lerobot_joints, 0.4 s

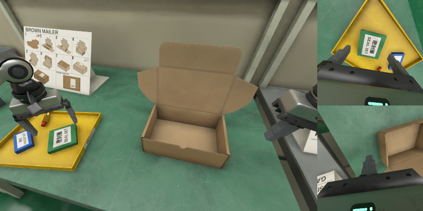R joints 100 66 -95 119 100 -78 55, 395 -220 152, 9 23 -97, 3 97 24, 0. L joints 93 86 -98 109 88 -84 62, 362 421 81, 0 0 -100, -62 79 0, 110. Torso joints 366. Base. Head 11 41. Camera 122 17 447, 74 15 -66, 20 -98 0
{"right_j1.pos": 100.4, "right_j2.pos": 66.1, "right_j3.pos": -95.2, "right_j4.pos": 119.1, "right_j5.pos": 99.7, "right_j6.pos": -77.7, "right_j7.pos": 55.0, "right_grip.pos": 0, "left_j1.pos": 92.5, "left_j2.pos": 85.9, "left_j3.pos": -98.5, "left_j4.pos": 109.4, "left_j5.pos": 88.2, "left_j6.pos": -84.3, "left_j7.pos": 61.7, "left_grip.pos": 100, "t1.pos": 366.1, "forward.pos": 0.0, "left.pos": 0.0, "turn_left.pos": 0.0, "pan.pos": 11.5, "tilt.pos": 41.4}

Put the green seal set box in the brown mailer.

{"right_j1.pos": 100.4, "right_j2.pos": 66.2, "right_j3.pos": -95.2, "right_j4.pos": 119.2, "right_j5.pos": 99.7, "right_j6.pos": -77.7, "right_j7.pos": 55.0, "right_grip.pos": 0, "left_j1.pos": 87.9, "left_j2.pos": 84.6, "left_j3.pos": -100.8, "left_j4.pos": 108.0, "left_j5.pos": 85.8, "left_j6.pos": -77.8, "left_j7.pos": 61.9, "left_grip.pos": 100, "t1.pos": 366.1, "forward.pos": 0.1, "left.pos": 0.0, "turn_left.pos": 0.0, "pan.pos": 11.5, "tilt.pos": 41.3}
